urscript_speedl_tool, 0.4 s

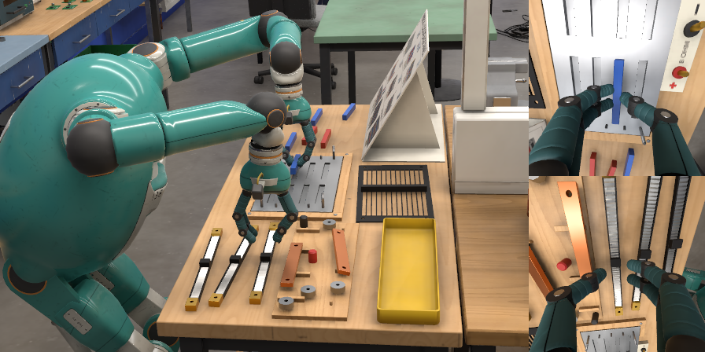R -41 718 1444, -7 100 2, -99 -7 14, 28, tips 0 -24 145, 12 22 147, -12 22 147. L 28 741 1863, 4 100 -7, -99 5 15, 6, tips 0 12 145, 12 -11 146, -12 -11 146. Base. Camera 779, -2 39 92, 100 6 0

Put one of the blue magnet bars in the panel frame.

speedl(in_tool([0.000, 0.000, 0.000, 0.00, 0.00, 0.00]), a=5) # right
rq_move(196) # right
set_thumb([0.000, 0.000, 0.000]) # right
set_index([0.000, 0.000, 0.000]) # right
set_middle([0.000, 0.000, 0.000]) # right
speedl(in_tool([-0.005, 0.001, 0.021, 0.00, 0.00, 0.00]), a=5) # left
rq_move(255) # left
set_thumb([0.000, 0.000, 0.000]) # left
set_index([0.000, 0.000, 0.000]) # left
set_middle([0.000, 0.000, 0.000]) # left
set_base([0.000, 0.000, 0.000])
